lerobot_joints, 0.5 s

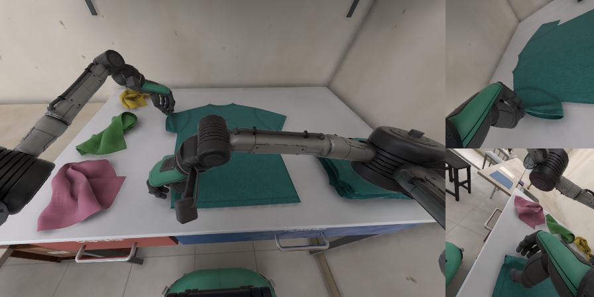R joints 84 27 -81 122 67 -63 15, 350 106 853, 1 0 -100, 18 98 1, 37, tips 15 21 124, 21 73 125, 4 73 125, -12 74 122, -28 75 109. L joints 79 30 -45 59 77 -74 -36, 690 187 868, 0 -1 -100, -61 79 -1, 0, tips 15 -47 122, 20 -59 126, 4 -56 125, -12 -52 122, -28 -53 109. Torso joints 172. Base. Head -3 36. Camera 181 -4 1212, 67 -4 -74, -5 -100 1
{"right_j1.pos": 84.4, "right_j2.pos": 26.7, "right_j3.pos": -80.7, "right_j4.pos": 122.2, "right_j5.pos": 67.4, "right_j6.pos": -63.0, "right_j7.pos": 14.7, "right_grip.pos": 39, "right_thumb_x.pos": 14.7, "right_thumb_y.pos": 20.8, "right_thumb_z.pos": 124.1, "right_index_x.pos": 20.8, "right_index_y.pos": 73.0, "right_index_z.pos": 125.2, "right_middle_x.pos": 4.2, "right_middle_y.pos": 73.5, "right_middle_z.pos": 124.8, "right_ring_x.pos": -12.3, "right_ring_y.pos": 73.6, "right_ring_z.pos": 121.8, "right_little_x.pos": -27.7, "right_little_y.pos": 75.4, "right_little_z.pos": 109.4, "left_j1.pos": 78.9, "left_j2.pos": 29.6, "left_j3.pos": -45.0, "left_j4.pos": 58.8, "left_j5.pos": 76.6, "left_j6.pos": -74.5, "left_j7.pos": -35.9, "left_grip.pos": 0, "left_thumb_x.pos": 15.5, "left_thumb_y.pos": -46.6, "left_thumb_z.pos": 122.0, "left_index_x.pos": 19.8, "left_index_y.pos": -59.1, "left_index_z.pos": 126.1, "left_middle_x.pos": 3.6, "left_middle_y.pos": -55.9, "left_middle_z.pos": 124.5, "left_ring_x.pos": -12.1, "left_ring_y.pos": -51.6, "left_ring_z.pos": 121.6, "left_little_x.pos": -27.7, "left_little_y.pos": -52.9, "left_little_z.pos": 109.3, "t1.pos": 172.2, "forward.pos": 0.0, "left.pos": 0.0, "turn_left.pos": 0.0, "pan.pos": -3.0, "tilt.pos": 35.6}

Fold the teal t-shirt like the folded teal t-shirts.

{"right_j1.pos": 82.6, "right_j2.pos": 26.9, "right_j3.pos": -82.3, "right_j4.pos": 121.5, "right_j5.pos": 65.0, "right_j6.pos": -61.5, "right_j7.pos": 14.2, "right_grip.pos": 39, "right_thumb_x.pos": 14.9, "right_thumb_y.pos": 20.5, "right_thumb_z.pos": 124.1, "right_index_x.pos": 20.7, "right_index_y.pos": 73.1, "right_index_z.pos": 125.1, "right_middle_x.pos": 4.2, "right_middle_y.pos": 73.6, "right_middle_z.pos": 124.8, "right_ring_x.pos": -12.3, "right_ring_y.pos": 73.7, "right_ring_z.pos": 121.8, "right_little_x.pos": -27.6, "right_little_y.pos": 75.6, "right_little_z.pos": 109.3, "left_j1.pos": 78.9, "left_j2.pos": 29.6, "left_j3.pos": -45.0, "left_j4.pos": 58.8, "left_j5.pos": 76.6, "left_j6.pos": -74.5, "left_j7.pos": -35.9, "left_grip.pos": 0, "left_thumb_x.pos": 19.0, "left_thumb_y.pos": -69.2, "left_thumb_z.pos": 110.2, "left_index_x.pos": 19.6, "left_index_y.pos": -39.9, "left_index_z.pos": 118.1, "left_middle_x.pos": 4.3, "left_middle_y.pos": -49.0, "left_middle_z.pos": 121.2, "left_ring_x.pos": -12.1, "left_ring_y.pos": -51.5, "left_ring_z.pos": 121.6, "left_little_x.pos": -27.6, "left_little_y.pos": -52.8, "left_little_z.pos": 109.3, "t1.pos": 172.2, "forward.pos": -0.2, "left.pos": 0.1, "turn_left.pos": 0.0, "pan.pos": -3.0, "tilt.pos": 35.6}
